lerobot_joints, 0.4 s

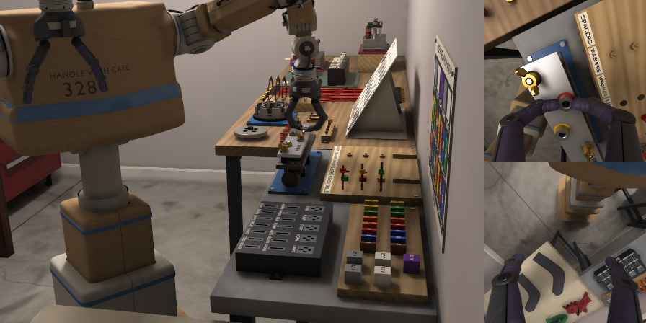R joints 157 19 -112 116 -62 56 99, 278 -153 1175, 0 0 -100, 0 100 0, 126, tips 0 -74 146, 0 74 147. L joints 120 23 101 127 57 8 -37, 141 552 935, 0 0 -100, 92 38 0, 16, tips 0 18 129, 0 -15 130. Torso joints 514. Base. Camera 1426 -536 1403, -79 53 -31, 57 82 -3
{"right_j1.pos": 156.5, "right_j2.pos": 18.8, "right_j3.pos": -112.3, "right_j4.pos": 115.6, "right_j5.pos": -61.6, "right_j6.pos": 55.7, "right_j7.pos": 98.8, "right_grip.pos": 100, "right_thumb_x.pos": 0.0, "right_thumb_y.pos": -74.4, "right_thumb_z.pos": 146.1, "right_index_x.pos": 0.0, "right_index_y.pos": 73.7, "right_index_z.pos": 146.7, "left_j1.pos": 119.6, "left_j2.pos": 23.1, "left_j3.pos": 100.9, "left_j4.pos": 126.6, "left_j5.pos": 57.0, "left_j6.pos": 8.0, "left_j7.pos": -37.2, "left_grip.pos": 13, "left_thumb_x.pos": 0.0, "left_thumb_y.pos": 17.8, "left_thumb_z.pos": 129.1, "left_index_x.pos": 0.0, "left_index_y.pos": -14.7, "left_index_z.pos": 129.7, "t1.pos": 513.7, "forward.pos": 0.0, "left.pos": 0.0, "turn_left.pos": 0.0}

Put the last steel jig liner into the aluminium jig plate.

{"right_j1.pos": 156.5, "right_j2.pos": 18.8, "right_j3.pos": -112.3, "right_j4.pos": 115.6, "right_j5.pos": -61.6, "right_j6.pos": 55.7, "right_j7.pos": 98.7, "right_grip.pos": 100, "right_thumb_x.pos": 0.0, "right_thumb_y.pos": -74.4, "right_thumb_z.pos": 146.1, "right_index_x.pos": 0.0, "right_index_y.pos": 73.6, "right_index_z.pos": 146.8, "left_j1.pos": 120.2, "left_j2.pos": 22.5, "left_j3.pos": 100.1, "left_j4.pos": 126.7, "left_j5.pos": 57.3, "left_j6.pos": 8.8, "left_j7.pos": -37.0, "left_grip.pos": 17, "left_thumb_x.pos": 0.0, "left_thumb_y.pos": 21.2, "left_thumb_z.pos": 129.4, "left_index_x.pos": 0.0, "left_index_y.pos": -17.9, "left_index_z.pos": 129.9, "t1.pos": 513.7, "forward.pos": 0.0, "left.pos": 0.0, "turn_left.pos": 0.0}
